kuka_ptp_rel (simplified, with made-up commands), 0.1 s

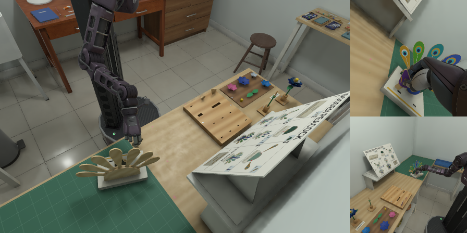R joints -22 29 43 95 3 -55 38, 257 -612 73, 3 -24 -97, 42 -88 23, 0, tips 13 35 104, 20 45 105, 5 45 105, -9 36 47, -18 35 43. Torso joints 791. Base. Camera 415 -1030 791, -2 63 -78, 99 13 8

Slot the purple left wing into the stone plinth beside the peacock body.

PTP_REL {A1 0.44, A2 0.10, A3 0.43, A4 -2.37, A5 -0.16, A6 1.68, A7 0.17}
